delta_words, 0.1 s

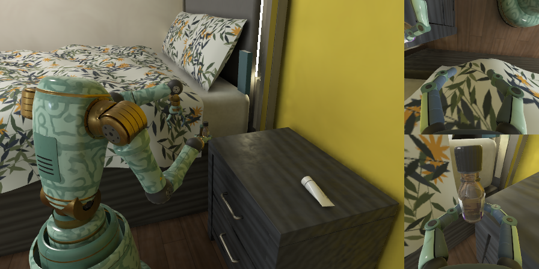R 11 540 1107, 26 20 95, 96 0 -26, 23, tips 0 -16 96, 0 18 96. L -113 494 1111, 0 100 0, -94 0 -33, 40, tips 0 26 97, 0 -25 97. Camera 1180, 0 44 90, 100 0 0

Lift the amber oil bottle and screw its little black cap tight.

R right 47 near 1 cw 4 close 15t500531479i500459465 L right 0 open 1t500500500i500500500
